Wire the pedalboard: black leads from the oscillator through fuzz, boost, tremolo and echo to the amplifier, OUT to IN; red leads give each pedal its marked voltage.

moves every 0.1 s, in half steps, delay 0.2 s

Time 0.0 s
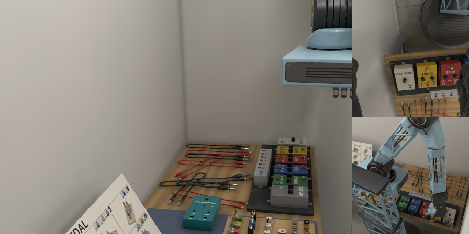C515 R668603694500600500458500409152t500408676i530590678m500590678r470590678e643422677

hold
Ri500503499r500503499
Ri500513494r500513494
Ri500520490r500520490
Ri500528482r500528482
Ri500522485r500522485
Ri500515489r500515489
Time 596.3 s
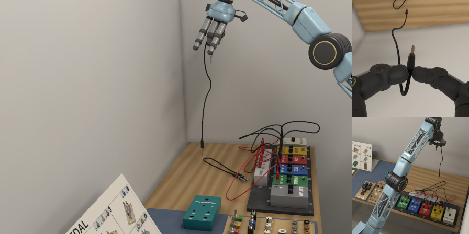C515 R534553689471595508460495408004t500485659i530607671m500513661r470603673e628554625

hold
hold
hold
hold
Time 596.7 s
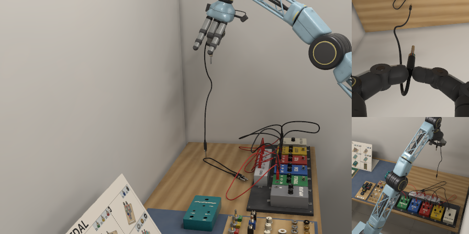C515 R534553689471595508460495408004t500485659i530607671m500513661r470603673e628554625

hold
hold
hold
hold
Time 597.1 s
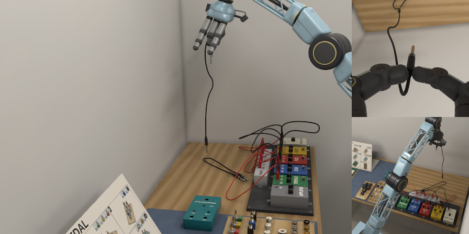C515 R534553689471595508460495408004t500485659i530607671m500513661r470603673e628554625

hold
hold
hold
hold
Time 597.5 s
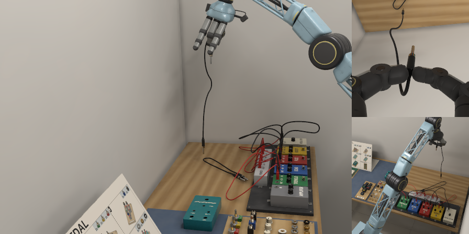C515 R534553689471595508460495408004t500485659i530607671m500513661r470603673e628554625

hold
hold
hold
hold
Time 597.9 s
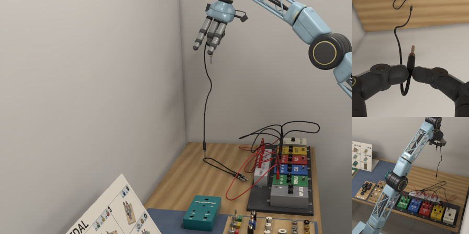C515 R534553689471595508460495408004t500485659i530607671m500513661r470603673e628554625

hold
hold
hold
hold
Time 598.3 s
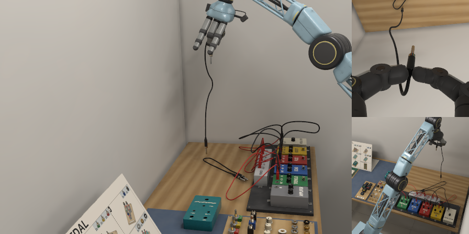C515 R534553689471595508460495408004t500485659i530607671m500513661r470603673e628554625

hold
hold
hold
hold
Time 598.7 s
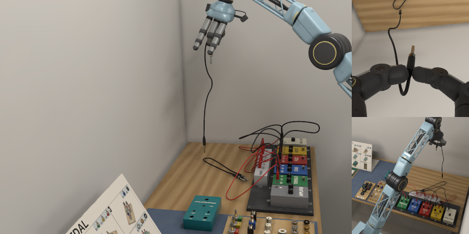C515 R534553689471595508460495408004t500485659i530607671m500513661r470603673e628554625

hold
hold
hold
hold
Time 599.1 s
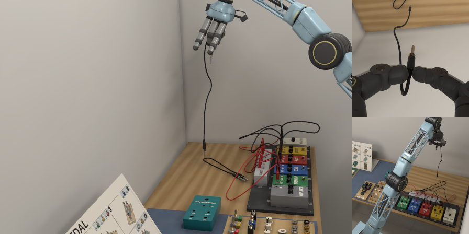C515 R534553689471595508460495408004t500485659i530607671m500513661r470603673e628554625

hold
hold
hold
hold
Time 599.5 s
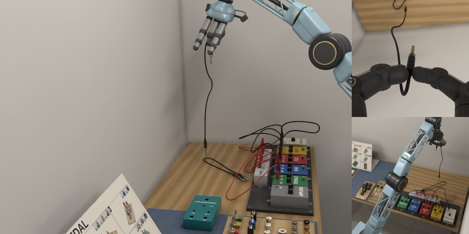C515 R534553689471595508460495408004t500485659i530607671m500513661r470603673e628554625

hold
hold
hold
hold
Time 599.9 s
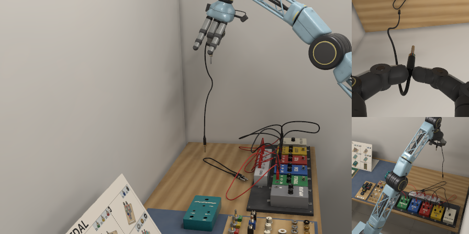C515 R534553689471595508460495408004t500485659i530607671m500513661r470603673e628554625

hold
hold
hold
hold
